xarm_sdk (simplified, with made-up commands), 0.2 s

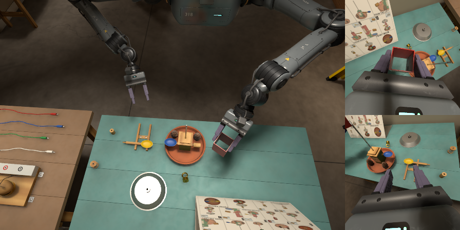R 453 -275 199, 77 29 -57, 35 -94 0, 56. L 669 90 274, 55 -37 -74, -57 -82 -1, 59. Base. Camera 953 -59 995, -47 -7 -88, -9 100 -3
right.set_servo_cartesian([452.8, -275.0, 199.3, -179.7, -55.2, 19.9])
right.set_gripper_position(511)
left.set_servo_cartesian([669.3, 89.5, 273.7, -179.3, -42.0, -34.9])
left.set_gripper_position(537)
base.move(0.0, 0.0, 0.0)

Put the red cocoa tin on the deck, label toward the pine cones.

right.set_servo_cartesian([452.9, -275.4, 199.7, -179.7, -55.2, 20.0])
left.set_servo_cartesian([653.1, 57.5, 304.7, -178.7, -42.1, -26.3])
left.set_gripper_position(497)
